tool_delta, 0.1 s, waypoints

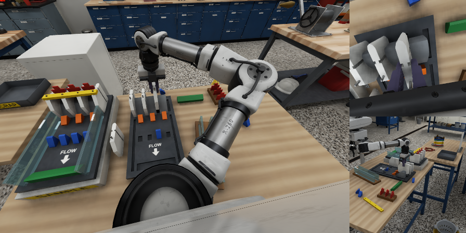R -100 373 463, -1 100 0, 98 1 17, 16. Base. Head -10 52. Camera 507, 0 78 62, 100 0 0

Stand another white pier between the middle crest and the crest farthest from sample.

R499500525501501499484 B500500500 E503500
